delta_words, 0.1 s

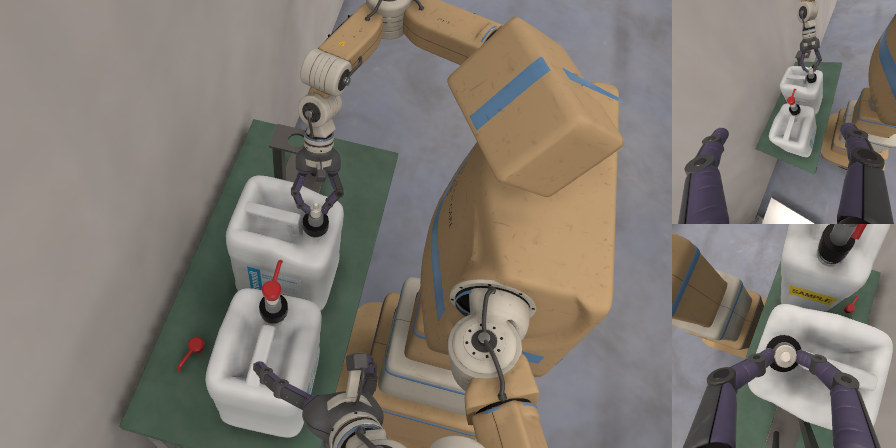R 7 1118 713, -1 92 -40, -100 -2 -3, 20, tips 0 -17 146, 0 19 146. L 9 796 258, -28 64 71, 96 25 15, 126, tips 0 75 146, 0 -74 147. Base. Camera 2072, 4 86 51, 100 -4 0

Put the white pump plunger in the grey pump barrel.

R right 1 up 2 tipaway 0 open 6t500496500i500504500 L right 0 B500500500
